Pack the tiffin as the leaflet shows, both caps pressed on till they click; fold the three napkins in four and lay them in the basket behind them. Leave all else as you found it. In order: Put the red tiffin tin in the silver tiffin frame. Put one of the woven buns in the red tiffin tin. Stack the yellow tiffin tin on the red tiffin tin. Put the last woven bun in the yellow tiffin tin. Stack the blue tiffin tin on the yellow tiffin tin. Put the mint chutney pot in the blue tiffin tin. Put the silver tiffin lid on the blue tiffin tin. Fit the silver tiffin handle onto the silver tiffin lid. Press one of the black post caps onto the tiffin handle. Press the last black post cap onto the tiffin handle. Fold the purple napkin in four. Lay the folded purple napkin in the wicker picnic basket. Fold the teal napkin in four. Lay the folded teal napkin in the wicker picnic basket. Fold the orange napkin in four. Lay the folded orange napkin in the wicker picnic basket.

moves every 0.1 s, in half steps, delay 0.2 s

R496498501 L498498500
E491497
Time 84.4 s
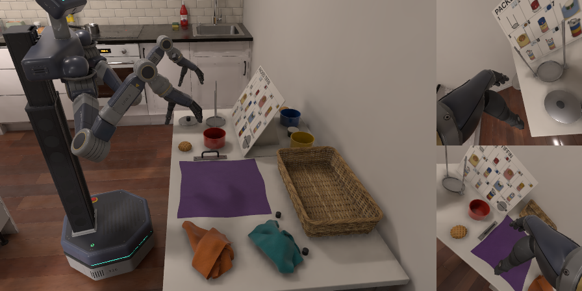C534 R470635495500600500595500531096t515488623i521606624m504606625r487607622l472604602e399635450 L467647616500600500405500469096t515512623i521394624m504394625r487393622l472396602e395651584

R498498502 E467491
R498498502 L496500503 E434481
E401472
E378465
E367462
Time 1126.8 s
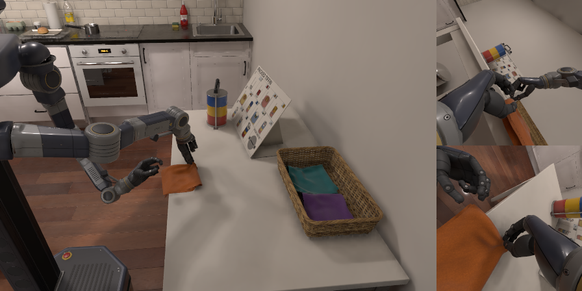C534 R474683495536590476476534591000t517545622i524555625m506555625r490543556l478541551e422613422 L440688492587460470477522405025t514473624i524433625m507433625r490460566l479461559e345672520

hold
hold
hold
hold
hold
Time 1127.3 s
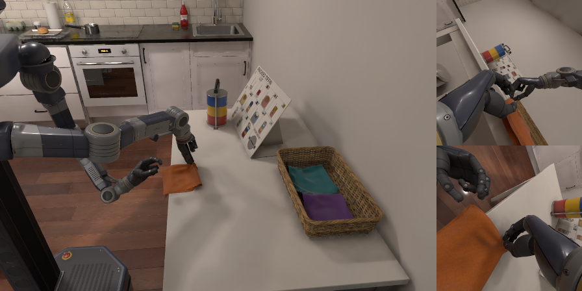C534 R474683495536590476476534591000t517545622i524555625m506555625r490543556l478541551e422613422 L439688492587460469477523405025t514473624i524433625m507433625r490460566l479461559e345671521

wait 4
Rt500513494 L498498498502500500500t501501500i500499500m500499500
Rt500509496i498494497m500494497r500499502l500500501 L496498500504500502500
R496498498t499498500i499500499m500500499r500499504l501498505 L496496500506502502500
Rt498491502i500504501m500504501r500499506 L496496500508502503500
Rt498488502i500506501m500505501r500499504l501498506 L494496500510502503500t500501500i500499500m500499500
R498498496t498488502i500507501m500507501 L494496500510502501500
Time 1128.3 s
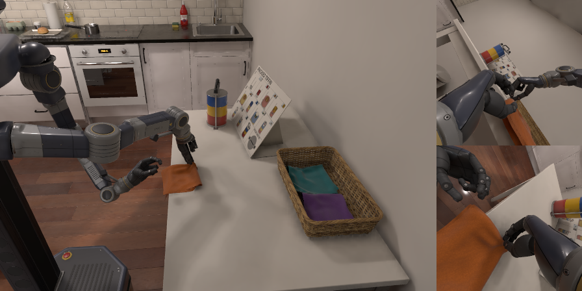C534 R474683495536590476476534591000t517544622i523554624m506555625r490542558l478541553e422613422 L439687492587462468476525406027t515474624i524432625m507432625r490460566l479461559e345671523

Rt499494501i500504500m500504500r500500502l500500503 L496496500512502503500
Rt500495500i500505500m500505500r500500502 L496496500512502503500
R496496498i500503500m500503500r500500502 L496494500514502503500t500501500m500499500
R496492496t500495500i500505500m500505500r500500502 L498494498516502505500
R499488494t500497500i500503500m500503500 L498496500516500505500t500502500i500499500
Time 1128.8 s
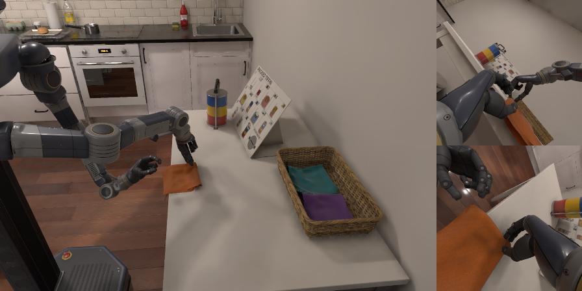C534 R474683495536590476476534591016t515531625i523562625m506563625r490541564l479539559e422613422 L439687492587468463473533409028t515475624i524431625m507431625r490460566l479461559e346669529

R499486494504504502500t500495500i500505500m500505500r500499501 L496496500516500505500
R499480494508508503500t500497500i500503500m500503500r500499501 L498494500518502505500i500498500m500499500
R499470486512512505500t500495500i500504500m500504500 L498492498520502506500
R498460480515516507500i500503500e514488453 L500492498522502506500t500501500m500498500
R496458476517518509500t500496500i500504500m500503500e511488443 L500492498524502506500
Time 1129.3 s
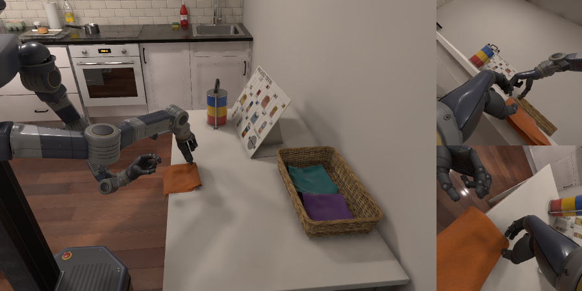C534 R474680494535591478478531592029t515525624i523569625m506569625r490540566l479539560e424612418 L438687492588479458470545416031t515476624i524430625m507430625r490460566l479461559e347666536

R496460474519518510500t500497500m500503500e509494443 L500492496523502508500
R496466472521520508500i500502500 L498492498519502508500
R493472467522522506500t500498500i500502500m500502500 L498494498518502505500t500501500i500499500
R491476465522522506500 L500496496516502503500
R491478463522522504500t500498500i500502500m500502500 L500494496516500503500
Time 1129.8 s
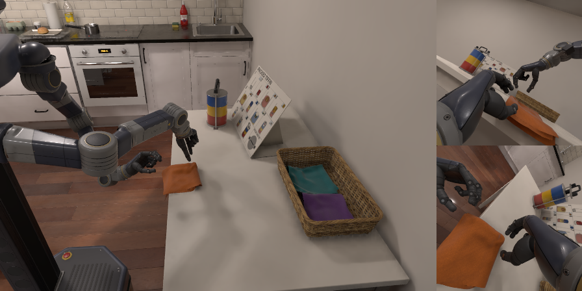C534 R473670488525596489493514599038t515520624i523574626m506574625r490540566l479539560e426610402 L439685492588494453465559427033t515477624i524429625m507428625r490460566l479461559e347662543

R489482459522524504500 L500494498516500505500
R488484457520524506500t501498500e486508431 L498496498516500505500t500501500m500499500
R487488463518518505500i500501500m500501500e485504441 L498496496514502505500
R490492471514514503500e486506455 L498496498510502503500
R492496479508510503500e488510471 L500498500508500503500
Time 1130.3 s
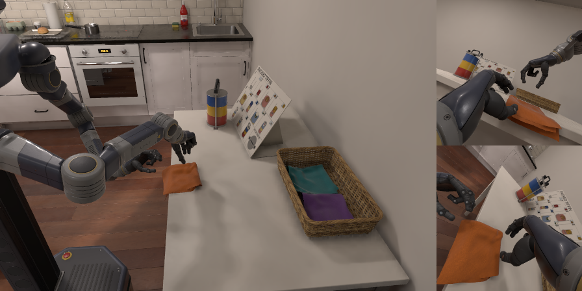C534 R471665479520598503515494599043t515518624i523576626m506576625r490540566l479539560e424613382 L439685491588505453462568437035t515478624i524428625m507428625r490460566l479461559e347659548

R495498488506506500500e492508481
R497498494e497504494
hold
hold
hold
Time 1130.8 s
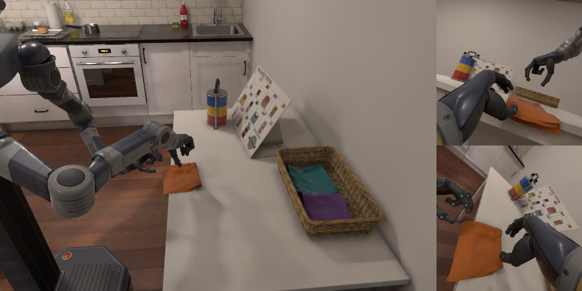C534 R469664474519598510523486596044t515517624i524577626m506577625r490540566l479539560e421614374 L439685491588510453460570441036t515478624i524428625m507428625r490460566l479461559e346658549

B497503500
B487510500
B474520501
B465527501
B461530501
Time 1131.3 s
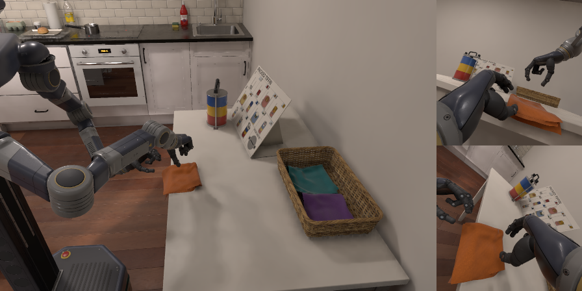C534 R467665476518598510523486596044t515517624i524577626m506577625r490540566l479539560e419614376 L437685493587511453460570441036t515478624i524428625m507428625r490460566l479461559e344658551

B463528501
B472522501
B486512501
hold
hold
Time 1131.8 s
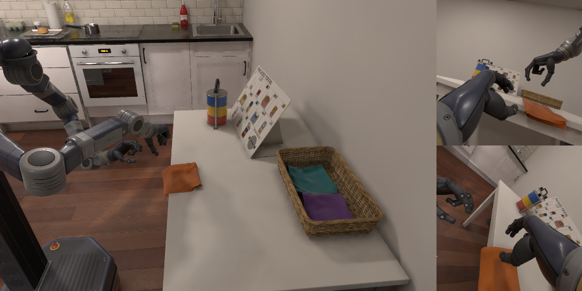C534 R445663491519598509522486597044t515517624i524577626m506577625r490540566l479539560e399614389 L415684507588509453461570441036t515478624i524428625m507428625r490460566l479461559e324658564

hold
R494496501500500500500
hold
hold
hold
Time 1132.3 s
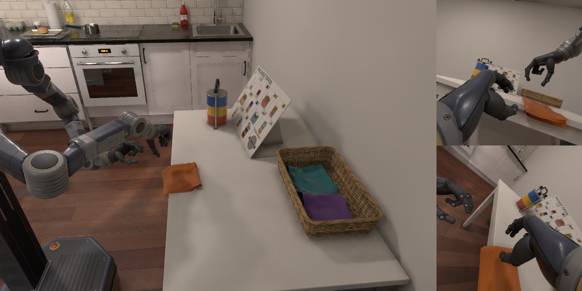C534 R447664490518598510522486596044t515517624i524577626m506577625r490540566l479539560e398614390 L416685506588510453460570441036t515478624i524428625m507428625r490460566l479461559e323658564

hold
hold
hold
R496498498 L498498498502500500500
R497498494502502500500t500499500i500501500m500501500 L500498496506500501500t500501500i500498500m500499500
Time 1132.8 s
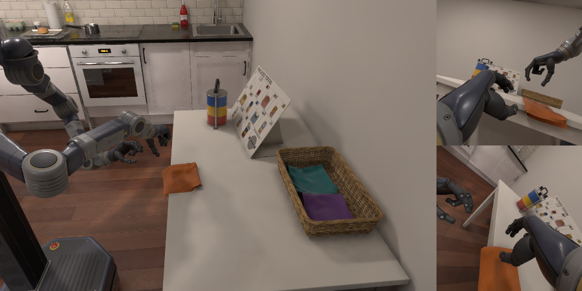C534 R446664490518598510522486596044t515517624i524577626m506577625r490540566l479539560e398614390 L416685507588510453460570441036t515478624i524428625m507428625r490460566l479461559e323658565

R495500490506506499500 L507498493514500501500
R495500484508508499500t500498500i500501500m500501500 L511498487520500504500t500503500i500497500m500498500
R494500479510510499500i500501500 L514496481524500504500
R490500475512510499500t500498500i500502500m500501500 L514496479530502505500t500503500i500497500m500497500
R488500473512512499500 L516498479534502505500i500498500
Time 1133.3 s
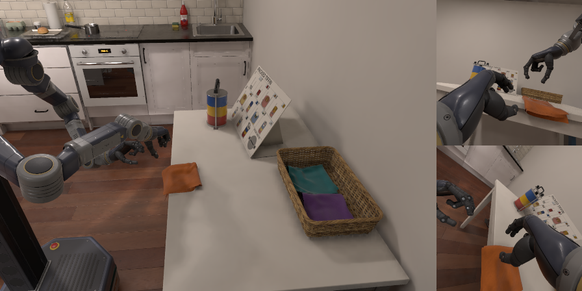C534 R446664487519597513527482595047t515516624i524577626m507578625r490540566l479539560e397616386 L418685505588517455459576449039t515480624i524426625m507426625r490460566l479461559e323657565

R491500471512512499500t500498500m500502500 L516498479534500505500t501503500i500497500m500497500
R490502473512512499500t500499500i500501500e475516466 L516498479532500505500
R490502473512512499500t500498500i500501500m500502500e473516467 L516498479532500507500t500503500i500497500m499497500
R489502471512512499500t500499500e469520467 L516498481534500507500
R489504471512512499500t500498500i500502500m500502500e467526469 L516498481534502505500t500503500i500498500m500497500
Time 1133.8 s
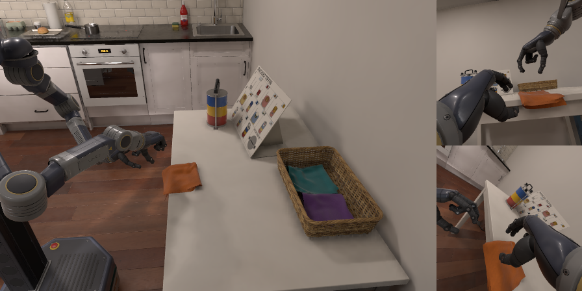C534 R444665480523595522537470588051t515514624i524579626m507580626r490540566l479539560e390621377 L423685499586534462455585474047t515484624i524422625m507422625r490460566l479461559e324657566

R488504473514512499500t500499500e464528471 L516500481532502505500
R488502473512512499500t500498500i500502500 L514500483532500505500t500503500i500497500m500498500
R487504471512512499500t500499500 L514500483534500505500
R487506469512512497500t500498500i500502500m500502500 L514500483530500505500t500504500i500496500m500497500
R487508467515512493500t500498500 L511504485518498498500i500497500m500496500
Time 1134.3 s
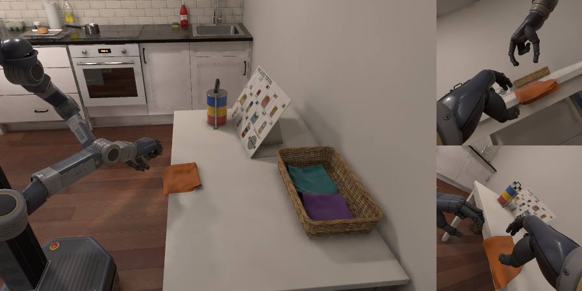C534 R441665473527591531546460579055t515512624i524582626m507582625r490540566l479539560e380628368 L428686495584549475450587502054t515487624i524419625m506419625r490460566l479461559e325658565

R485512467517514491500t500497500i500503500m500503500 L511508487505496490500t500503500i500497500
R481518466519514490500i500502500 L511510489497494488500t500504500i500496500m500496500
R479522464519512488500t500497500i500503500m500503500 L509510489497494486500i500497500
R481526464517512487500 L509510489497494486500t500505500i500495500m500495500
R483528466517514487500t500497500i500502500m500502500 L509512487497494488500t500503500i500498500m500497500
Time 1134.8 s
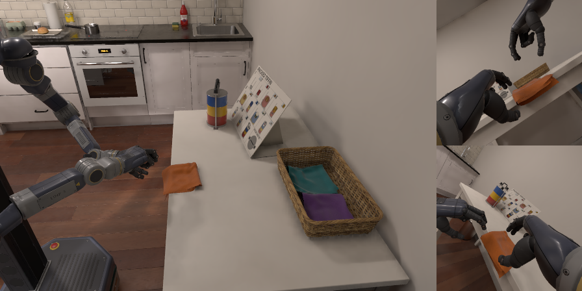C534 R438669464538583541551444565061t515509624i524585626m507585625r490540566l479539560e362641363 L432688491587546483455589509064t515492624i524413625m506414625r490460566l479461559e326662559

R487530471519514490500t500498500 L509510489497494488500t500505500i500495500m500495500
R490532475519512488500t500497500i500503500m500503500 L511510489497494488500t500503500i500498500m500497500
R496532480518512483500i500502500 L515508489497496486500t500506500i500495500m500495500
R499532484518510479500t500497500i500503500m500503500 L515508489499496486500t500503500i500497500m500497500
R503534486520510478500 L517506491499494488500t500505500i500495500m500495500
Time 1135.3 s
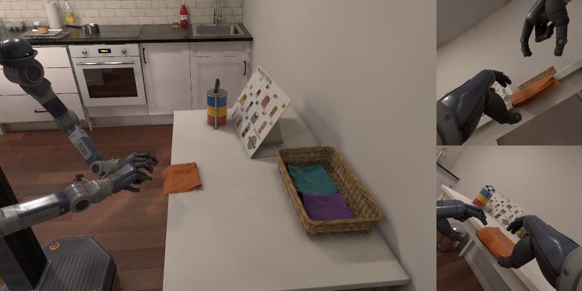C534 R435676456553569549550428548068t515505624i524588626m507588625r490540566l479539560e345648361 L435691488593535487465594505075t515498624i524408625m506408625r490460566l479461559e329666549

R503536490520510478500t500498500i500502500m500502500 L519504492499494490500m500497500
R502532496518508481500 L517504493499496490500t500504500i500496500m500496500
R504524498513506485500i500501500 L512502495499496492500
R504516498507506489500 L510500497499498494500
R502508500505504492500 L506500499
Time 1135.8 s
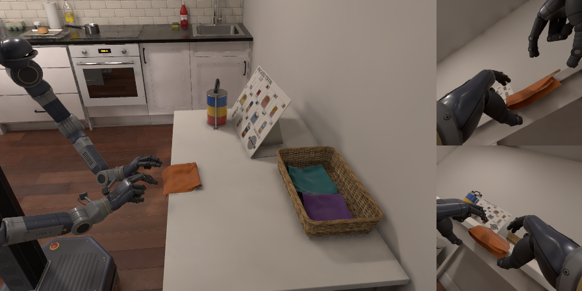C534 R437685453569549554539413530073t515503624i524591626m507591625r490540566l479539560e343652365 L441692486596525490476597503088t515505624i524401625m506402625r490460566l479461559e336669540

hold
R498500500
hold
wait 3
R500498502 L498498504
R500498504
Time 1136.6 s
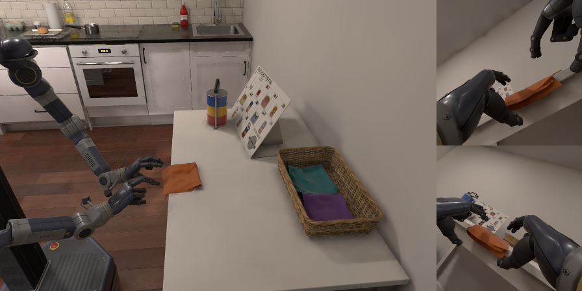C534 R437687453572544554535410526074t515502624i524591626m507591625r490540566l479539560e344655368 L442692485597523491477597502090t515506624i524401625m506401625r490460566l479461559e339668538

L498500502
hold
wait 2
L500498502
L502498502
L506498503500502500500
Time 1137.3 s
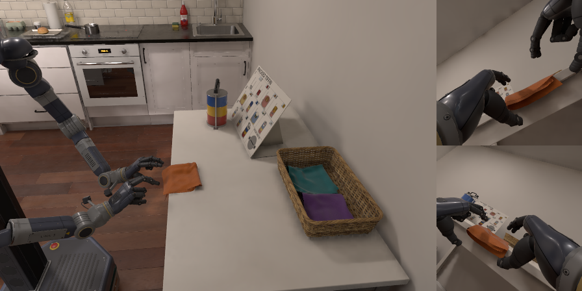C534 R438687453572544554535410526074t515502624i524591626m507591625r490540566l479539560e344655369 L442692486597523491477597502090t515506624i524401625m506401625r490460566l479461559e339668539

L508496505500504500500i499501500
L510496505500504502500
L512498505500504502500t500499500m500501500
L514498503500506502500
L514496503502506502500
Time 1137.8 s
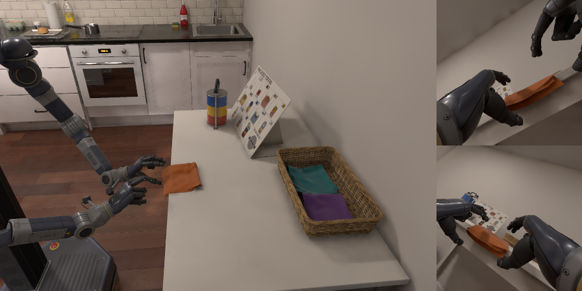C534 R438687453572544554535410526074t515502624i524591626m507591625r490540566l479539560e344655369 L444692486597523488477597503090t515506624i523402625m506401625r490460566l479461559e340668540

L514496505502506502500
L512496505500506500500t500498500
L512496503500506502500i500502500m500502500
L512492503500506504500t500496500i500504500m500504500
L510488503502506504500t500495501i500502500m500502500
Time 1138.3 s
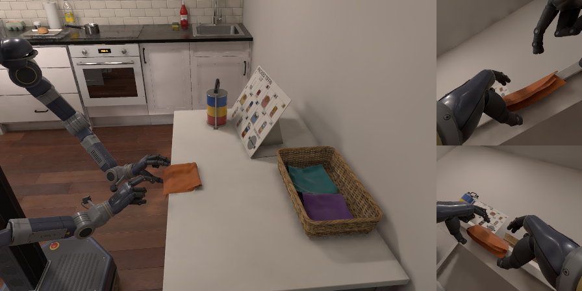C534 R438687453572544554535410526074t515502624i524591626m507591625r490540566l479539560e344655369 L448691487595525483475597505088t515504624i523402625m506402625r490460566l479461559e343666542

L508488503502508504500t500489501i500504501m500504500r500500498l500500498
L506486503501510506500t500498500i501500500m500501500r500501500l500500501
L504486500501510506500t500495500i500503500m500503500r500500499l501500500
L502486500501510506500t500500499i500500499m500503500r500500501l500500501e506488525
L500488500501510508500t500497500i500503500m500505500e506486527
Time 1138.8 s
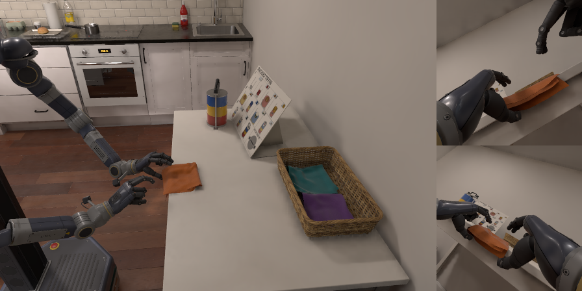C534 R438687453572544554535410526074t515502624i524591626m507591625r490540566l479539560e344655369 L451689487593530477471596507074t515495625i523406626m506406625r490460565l478461558e344664546

L500490502503510508500t500498500i500504500m500505500
L498490502503510508500t500495500i500505500m500505500
L498490500503510508500t500496500i500504500m500505500
L500490500503510508500t500496500i500504500m500505500
L500492500503508508500t500496500i500505500m500505500
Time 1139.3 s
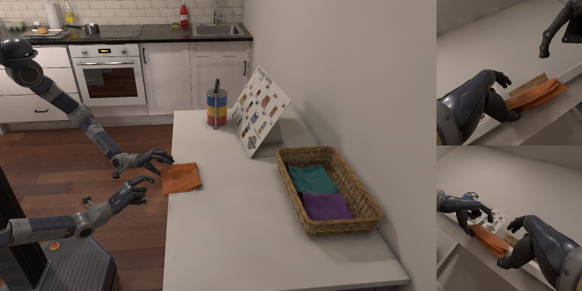C534 R438686453572544554535410526074t515502624i524591626m507591625r490540566l479539560e344655369 L452687487588537469465593513066t515492625i523411626m506412625r490460566l478461559e345661553

L500492500503506508500t500496500m500505500
L500492500503506506500i500505500m500505500
L500494500501506506500t500497500i500505500
L498496500502504504500i500505500
L498496500502502502500t500496500i500502500m500503500
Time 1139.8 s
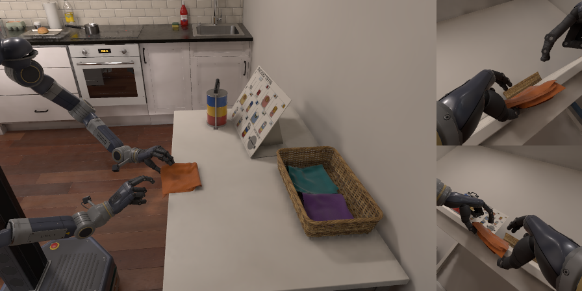C534 R438687453572544554535410526074t515502624i524591626m507591625r490540566l479539560e344655369 L452685487582544464459590518053t515487624i523417625m506420625r490460566l478461559e345658557

Lt500499500i500501500m500501500
hold
Lm500499500
hold
Lt500499500m500501500
Li500501500m500501500
Lt500497500i500503500m500502500
L498498502500502502500t500495499m500503499
Lt500497500i500503500m500504500
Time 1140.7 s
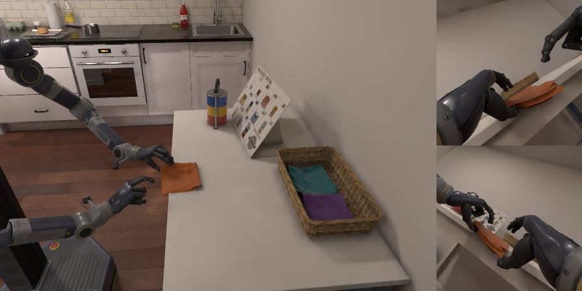C534 R438686453572544554535410526074t515502624i524591626m507591625r490540566l479539560e344655369 L452685487580547463458588520046t515484625i523422625m506423625r490460566l478461559e346657559

L496496502500502502500t500497500m500502500
L494496499502502502500t500492499i500505499m500504499r500500498l501500498
L496498500502502502500t500499500i500502500m500501500r500500501l501500500
L498498500500502502500t500496499i500503499m500503499r500500499
L498498502500502502500t500500501i500502501m500502501r500500501l500500501
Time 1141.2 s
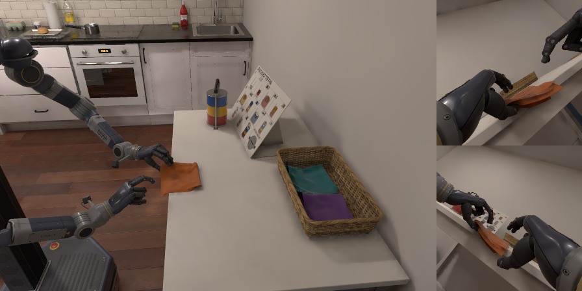C534 R438687454572544554535410526074t515502624i524591626m507591625r490540566l479539560e344655369 L451684487579548462456588521036t515478624i523426625m506427625r490460565l479461559e346656560

Lt500497500i500504500m500504500
L498500502502500502500m500504501
Lt500496500i500505500m500505500
L498502500500502502500i500504500m500505500
L498502500500502502500t500497500i500504500m500505500
